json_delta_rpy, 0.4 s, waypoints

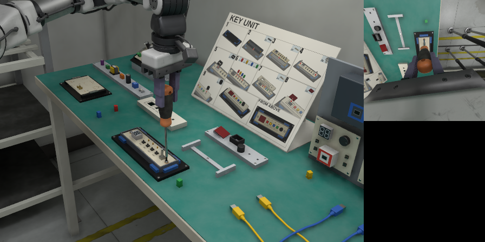R 565 -259 196, -1 3 -100, -98 -17 0, 31. Base. Camera 101 -936 602, 52 70 -49, 81 -59 2

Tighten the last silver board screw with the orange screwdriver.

{"arm": {"position": {"x": 0.8, "y": 0.0, "z": -3.0}, "rotation": {"roll": -0.2, "pitch": 0.4, "yaw": -52.7}, "grip": 0.20}}
